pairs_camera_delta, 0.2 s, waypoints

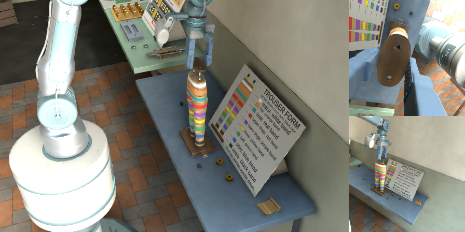R 59 -177 1357, -7 81 58, -95 13 -29, 47. Base. Camera 1041, -4 -80 -60

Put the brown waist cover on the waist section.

position x=-4 y=-1 z=+5 rotation rx=+0.4 ry=-0.1 rz=+0.3 grip=-10 | base forward=+0 left=+0 turn_left=+0.0
